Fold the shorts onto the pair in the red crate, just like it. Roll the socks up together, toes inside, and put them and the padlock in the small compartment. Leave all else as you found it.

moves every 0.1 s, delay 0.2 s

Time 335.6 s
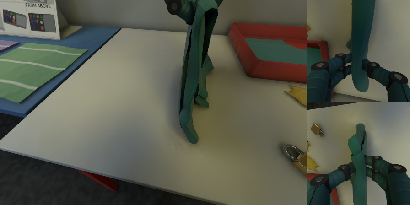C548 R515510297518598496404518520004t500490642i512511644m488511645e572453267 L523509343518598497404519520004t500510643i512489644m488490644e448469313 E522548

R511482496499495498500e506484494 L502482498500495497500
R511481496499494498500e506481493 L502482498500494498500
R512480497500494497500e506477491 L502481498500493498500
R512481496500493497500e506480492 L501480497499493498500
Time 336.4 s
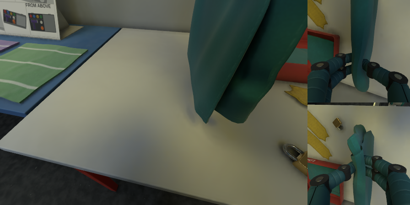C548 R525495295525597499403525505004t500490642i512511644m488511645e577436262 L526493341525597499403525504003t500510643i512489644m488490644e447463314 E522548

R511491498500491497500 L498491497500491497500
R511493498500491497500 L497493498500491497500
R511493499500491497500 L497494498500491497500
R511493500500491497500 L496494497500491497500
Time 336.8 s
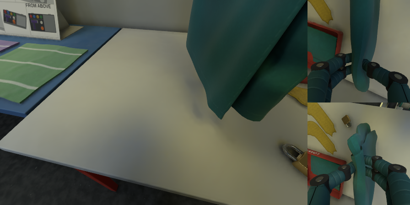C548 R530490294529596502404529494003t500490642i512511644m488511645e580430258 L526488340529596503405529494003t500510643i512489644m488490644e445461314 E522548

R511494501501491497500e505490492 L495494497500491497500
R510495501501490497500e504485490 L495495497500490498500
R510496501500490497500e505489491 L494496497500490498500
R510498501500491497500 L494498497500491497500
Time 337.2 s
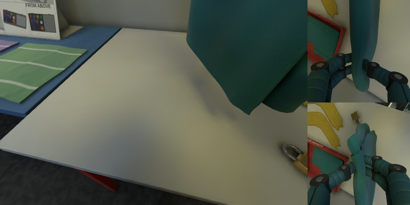C548 R535487294532594507408533481003t500490642i512510644m488511645e583427255 L524485339533594507408533481003t500510643i512489644m488490644e441461314 E522548

R510498502501491497500 L495498498501491497500
R510499502501490497500 L496499497501490497500
R510499502501490497500 L496499496501490498500
R509500503501491498500 L495500496501491498500
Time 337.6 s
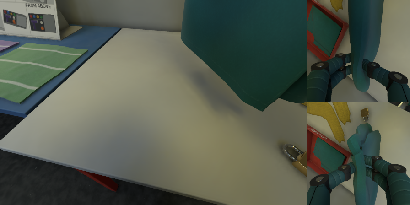C548 R540486295535593513413537468003t500490642i512510644m488511645e585424252 L522484338535593513413537468003t500510643i512489644m488490644e436462314 E522548

R509500503501491498500 L495500496501491498500
R509500504501490497500 L495500496501490498500
R509500504502490497500 L495500495501490498500
R509500504502490498500 L495500496501491498500
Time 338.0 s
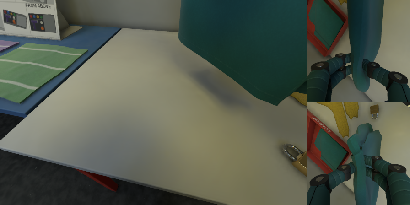C548 R544486296535591520420540456003t500490642i512510644m488511645e589425250 L520484336536591520420541457003t500510643i512489644m488490644e433463314 E522548

R509499505501491498500 L496500496501491498500
R508499505501491498500 L496500495501490498500
R508500505501490498500 L496500495501490498500
R507500506502490498500 L496499496501490498500
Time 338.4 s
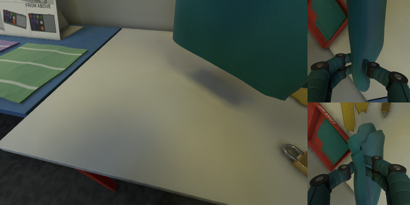C548 R548486298535590527428544446003t500490642i512510644m488511645e593426247 L518484334535590527428544446003t500510643i512489644m488490644e431463314 E522548

R507500506502490498500 L497500496501490498500
R507500506501490498500 L497500496501491499500
R507499507501491499500 L497500495501491499500
R506499508501490499500 L497499495502490499500
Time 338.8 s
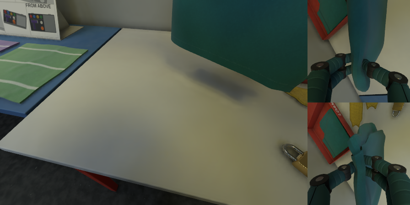C548 R551486301533588534439547437003t500490642i512510644m488511645e597427245 L517484333533588534439548437003t500510643i512489644m488490644e430463314 E522548

R507500508502490499500 L497499496502490499500
R507500508502490499500 L498499496501490499500
R507500508501490499500 L498500495501490500500
R506500509501491499500 L497500495501490500500
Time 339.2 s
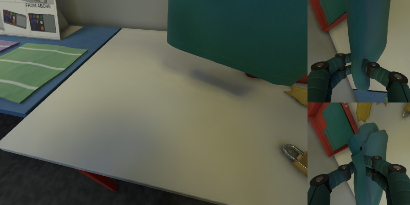C548 R554486305529587540449549429003t500490642i512510644m488511645e601428242 L515484331529586541449550430003t500510643i512489644m488490644e430463314 E522548

R506500510502491499500 L498500496501491499500
R505499509502491499500 L498500496501491499500e503493500
R505499508501492499500 L498500496501492499500e502489500
R504500507501493499500 L498499497501494500500e501489500
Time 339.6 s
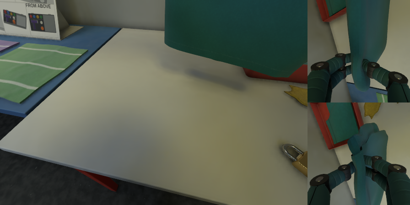C548 R556486309524586546460552424003t500490642i512510644m488511645e604430240 L514484329523586546461552424003t500510643i512489644m488490644e433462314 E522548

R503501505501495499500 L498500499500496500500
L499499500500497500500e499495499
Le499496499
hold
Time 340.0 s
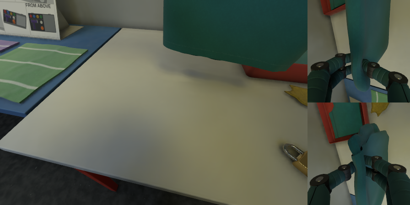C548 R558486312520585549469553421003t500490642i512510644m488511645e606432239 L514484328520585549468553421003t500510643i512489644m488490644e434458314 E522548

hold
hold
E492492
E470469
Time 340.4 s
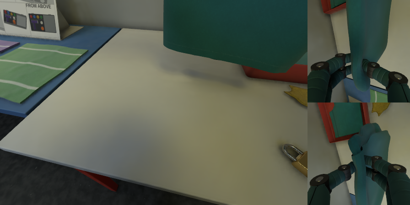C548 R558486312520585550470553421003t500490642i512510644m488511645e606432238 L514484328519585550469553421003t500510643i512489644m488490644e434457314 E522548

E443440
E424420
E424421
E446443
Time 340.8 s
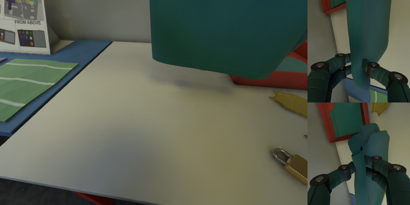C542 R549488317514585551478553418003t500490642i512510644m488511645e605434248 L504486328514585551478553418003t500510643i512489644m488490644e426459305 E516542

hold
hold
hold
hold
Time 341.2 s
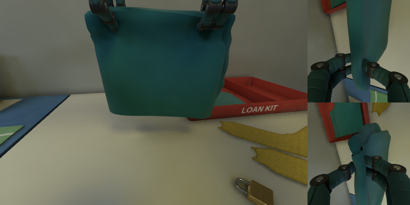C526 R525494325500585553500553415003t500490642i512510644m488511645e596440273 L478492323500585553500553415003t500510643i512489644m488490644e409465281 E501526

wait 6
B500499500
B501497501
R501499500 L500500499 B501493502
B502489503
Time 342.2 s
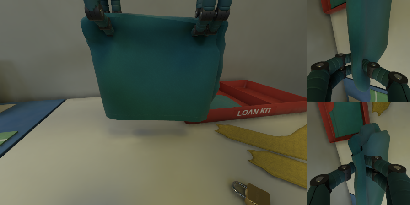C525 R523494325500585553501553415003t500490642i512510644m488511645e596440275 L477492323499585553501553415003t500510643i512489644m488490644e408465280 E500525

B503486503
L501499500 B504483504
B504480505
B504478506
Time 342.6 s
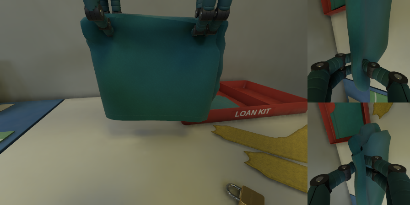C525 R523494325500585553501553415003t500490642i512510644m488511645e595440274 L477493323499585553501553415003t500510643i512489644m488490644e407465280 E500525

B505475507
B506472507
B507469508
B507467508
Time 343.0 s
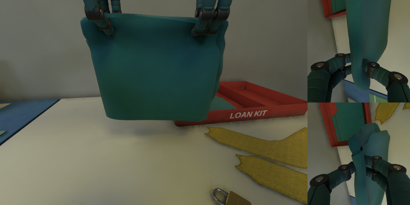C525 R523494325500585553501553415003t500490642i512510644m488511645e595440274 L477492323499585553501553415003t500510643i512489644m488490644e407465280 E500525

B507466508
B507465509
B507464510
B508463510
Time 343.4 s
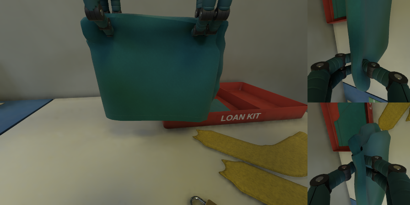C525 R523494325500585553501553415003t500490642i512510644m488511645e594440274 L477492323499585553501553415003t500510643i512489644m488490644e406465280 E500525

B508462509
B508461509
B508461510
B508462510
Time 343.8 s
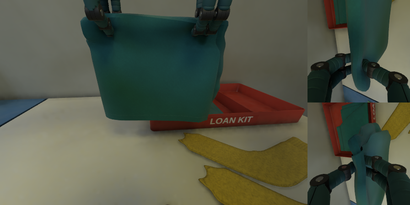C525 R523494325500585553501553415003t500490642i512510644m488511645e594440274 L477493323499585553501553415003t500510643i512489644m488490644e406465280 E500525

B508463510
B508463509
B507464509
B507466509
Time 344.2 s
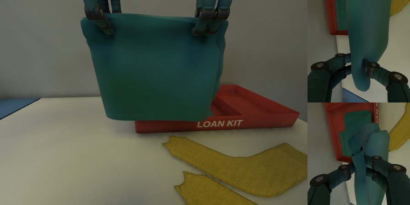C525 R523494325500585553501553415003t500490642i512510644m488511645e594440274 L477492323499585553501553415003t500510643i512489644m488490644e406465280 E500525

R500499499500500500500 B507468508
B506470507
B506472507
B505475507
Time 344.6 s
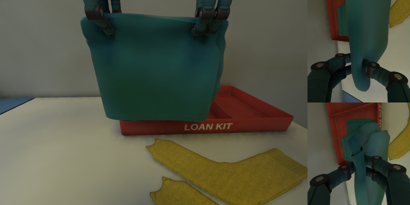C525 R523494325500585553501553415003t500490642i512510644m488511645e594440274 L477492323499585553501553415003t500510643i512489644m488490644e406465280 E500525

B504478506
B504480505
B504483504
B503487504
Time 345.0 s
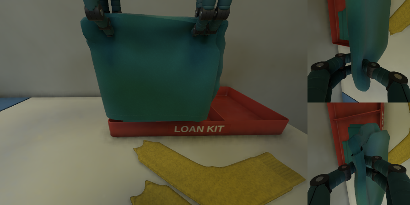C525 R523494325500585553501553415003t500490642i512510644m488511645e595440274 L477492323499585553501553415003t500510643i512489644m488490644e407465280 E500525

B502490503
B501493502
hold
hold
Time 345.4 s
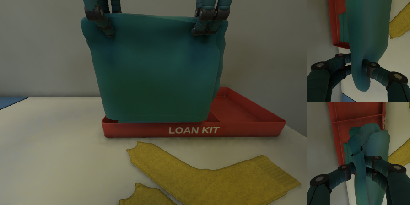C525 R523494325500585553501553415003t500490642i512510644m488511645e595440274 L477493323499585553501553415003t500510643i512489644m488490644e408465280 E500525

hold
hold
hold
hold
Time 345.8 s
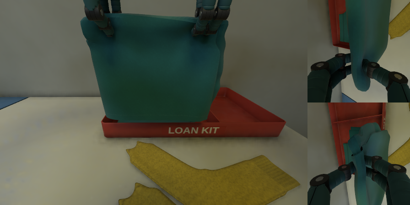C525 R523494325500585553501553415003t500490642i512510644m488511645e596440275 L477492323499585553501553415003t500510643i512489644m488490644e408465280 E500525

E500503
E500516
L500500500 E500534
R500500500 E500543
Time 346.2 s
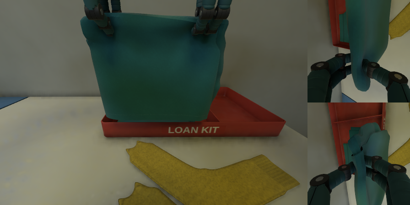C526 R523494325500585553501553415003t500490642i512510644m488511645e596440275 L477492323499585553501553415003t500510643i512489644m488490644e408465280 E500525

E500534
hold
hold
hold
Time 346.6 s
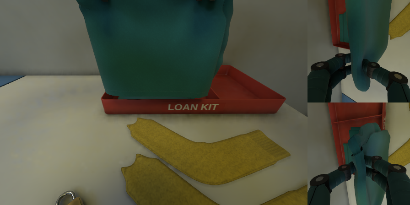C534 R523491326500585553501553415003t500490642i512510644m488511645e596436275 L477489324499585553501553415003t500510643i512489644m488490644e408462281 E500534

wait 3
E500499
E500484
E500460
E500439
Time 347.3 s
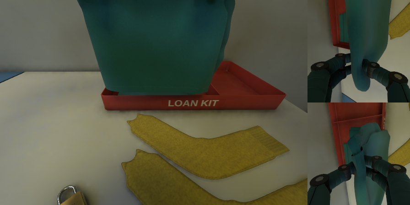C535 R523490326500585553501553415003t500490642i512510644m488511645e596436275 L477489324499585553501553415003t500510643i512489644m488490644e408462281 E500535

E500435
E500453
hold
hold
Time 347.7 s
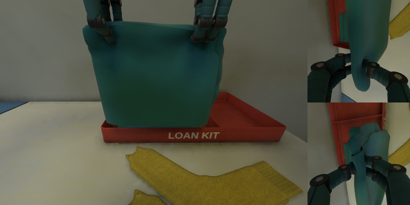C521 R523495325500585553501553415003t500490642i512510644m488511645e596441275 L477494323499585553501553415003t500510643i512489644m488490644e408467280 E500521

hold
hold
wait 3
E500509
E500522
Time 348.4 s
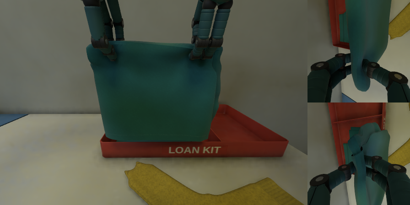C518 R523497325500585553501553415003t500490642i512510644m488511645e596442275 L477495323499585553501553415003t500510643i512489644m488490644e408468280 E500518

E500527
hold
hold
hold
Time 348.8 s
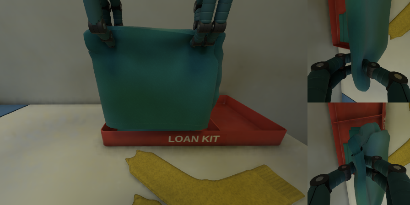C523 R523495325500585553501553415003t500490642i512510644m488511645e596441275 L477493323499585553501553415003t500510643i512489644m488490644e408466280 E500523

hold
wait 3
R500498503501500500500 L500498503501500500500
R501496506502500500500 L500496507502500500500
R501496511502500500500 L500496511502500500500
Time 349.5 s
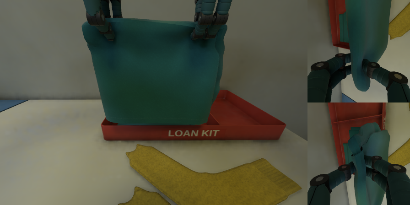C524 R523494325500585553501553415003t500490642i512510644m488511645e596440275 L477493323499585553501553415003t500510643i512489644m488490644e408466280 E500524

R501497515503500500500 L500497515503501500500
R501499517503501499500 L501498518504501499500
R500499518503501500500 L500499520504500499500
R500499519504500500500 L500499521503500500500
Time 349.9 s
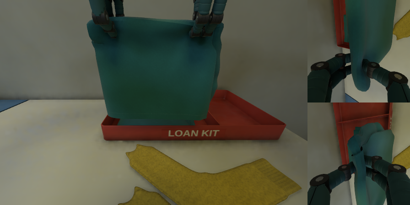C524 R523493331500583556501556417003t500490642i512510644m488511645e595441275 L477491329499583556500556417003t500510643i512489644m488490644e409465280 E500524

R501499519504500500500 L501499520504501500500
R501499520504500500500 L502499520504501500500
R501499519504500500500 L500499520504501500500
R501499519504501500500 L500499520504501499500
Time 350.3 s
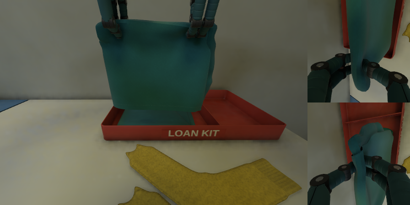C524 R524493339500580560500560420003t500490642i512510644m488511645e593442277 L477491338500579561500561421003t500510643i512489644m488490644e410466281 E500524

R500499519504501500500 L500500520504500499500
R500499519504500500500 L500500520504500500500
R501499519504500500500 L501499520504501500500
R501500520504501500500 L501499520504501499500
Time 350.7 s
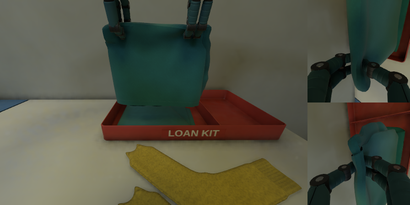C524 R524492348501576565499565424003t500490642i512510644m488511645e591444278 L477491347500576565500565424003t500510643i512489644m488490644e411467282 E500524

R500500520504501500500 L500500520504501499500
R500500519504500500500 L500500519504500500500t500474484e503499501
R500499519504500500500 L501499519504500500500
R500499520504500500500e493501503 L501499520504501499500
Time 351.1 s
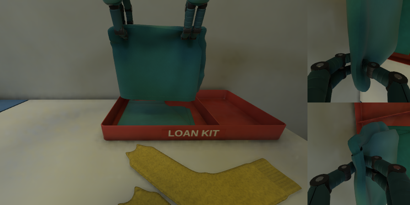C524 R524492357502573568498568427003t500490642i512510644m488511645e589446280 L477491356501573569499569427003t500510643i512489645m488490644e413469282 E500524

R500500521504500500500 L500501521504501499500
R500501521505500499500 L500502522505500500500
R500503523505500499500 L500502523505500500500
R500504524504500500500t500526484 L501504524504500500500
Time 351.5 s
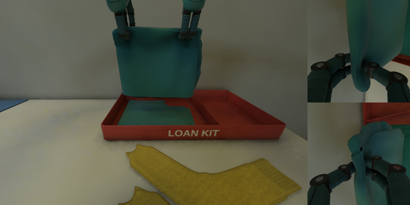C524 R524492366502569572498572431003t500490642i512510644m488511644e585447282 L477491365502569573498573431003t500510643i512489645m488490644e416469283 E500524

R500504524504500500500 L500505524504500499500
R500505523505500500500 L501505523505500499500
R500506522504500500500 L500506522505500500500
R500507521504500500500 L501506521504500500500
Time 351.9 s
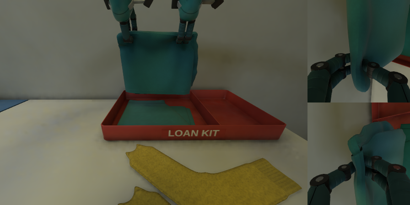C524 R523494377502564576499576436003t500490643i512510644m488511644e581451284 L477493376502564577499577436003t500510643i512489645m488490644e420471285 E500524

R500508519505500500500 L500508520504500499500
R500508517505500500500 L500509517504500499500
R500508514504500500500 L500509514504500500500m500521490e506504501
R500509511504499500500 L501509510504500500500e504503500
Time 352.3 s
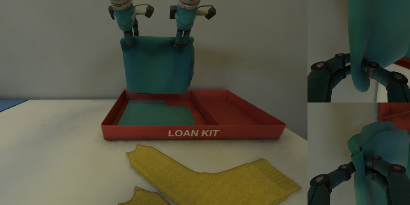C524 R523497386502560580498580440003t500490643i512510644m488511644e576456286 L477496386502560580499580440003t500510643i512489645m488490644e424474286 E500524

R500511508 L501510507503500500500
R500514506501500500500 L500514505
R500517504 L500517504
R500518503 L500518503500500499500
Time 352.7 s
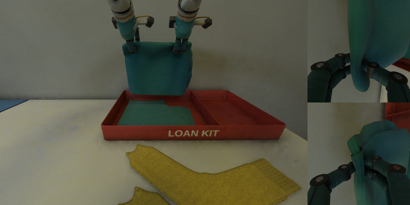C524 R523502391502557582499582443003t500490643i512510644m488511644e573460288 L477501390502556583498583444003t500510643i512489645m488490645e427476286 E500524

R500518502500500500500 L500517502
R500515501 L500514501
R500510500500500500500 L500510500499500500500
R500505500 L500506500
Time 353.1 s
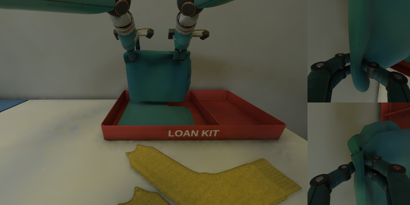C524 R523510392502557582499582443003t500490643i512510644m488511644e571465288 L477508391502556583499583444003t500510643i512489645m488490645e428480286 E500524

L500502500500500500500
hold
hold
hold
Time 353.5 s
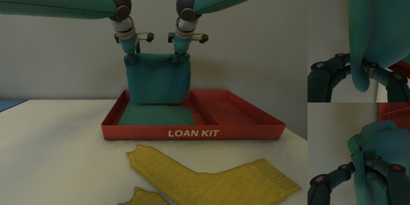C524 R523512392502557582499582443003t500490643i512510644m488511644e571466288 L477511391502557582499582443003t500510643i512489645m488490645e429481286 E500524

R500500500
R500502500 L500501500
R500503500 L500502500
hold
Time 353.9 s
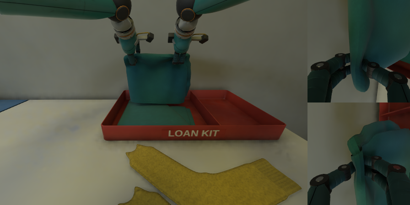C524 R523512392502557582499582443003t500490643i512510644m488511644e571466288 L477511392502557582499582443003t500510643i512489645m488490645e429481286 E500524

hold
hold
hold
hold
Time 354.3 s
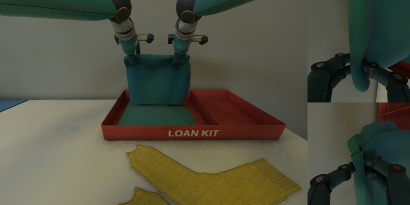C524 R523513392502557582499582443003t500490643i512510644m488511644e571467289 L477511392502557582499582443003t500510643i512489645m488490645e429482286 E500524

hold
hold
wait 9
R500502501499500500500 L500503501
R500505502 L500506502499500500500
